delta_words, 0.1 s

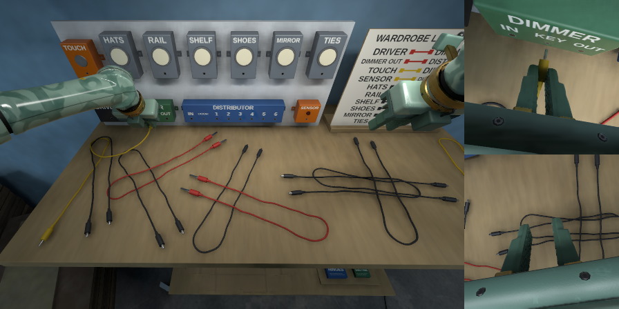R 313 261 349, -1 86 51, 100 1 0, 26. L -261 402 538, -1 86 50, 100 1 0, 10. Base. Head 0 45. Camera 468, 0 71 71, 100 0 0

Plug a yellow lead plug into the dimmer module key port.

R right 0 L down 1 away 6 tipaway 0 close 10 B500500500
